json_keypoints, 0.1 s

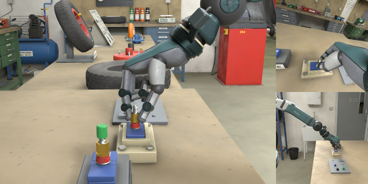R 619 -149 62, 31 29 -90, 67 -74 0, 1, tips 15 35 124, 16 58 126, 7 43 64. Camera 787 335 240, -32 -91 -26, -94 34 -1
{"arm": {"points": [581.3, -183.5, 170.1, 612.2, -141.1, 61.7, 626.0, -156.4, 61.6], "thumb": [14.7, 35.0, 124.4], "index": [16.3, 57.8, 125.5], "middle": [6.7, 43.5, 64.0]}}

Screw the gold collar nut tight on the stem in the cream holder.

{"arm": {"points": [582.4, -182.4, 169.8, 612.1, -141.5, 60.4, 625.8, -156.1, 60.5], "thumb": [14.7, 38.0, 123.4], "index": [16.3, 54.8, 124.5], "middle": [6.6, 44.5, 63.2]}}
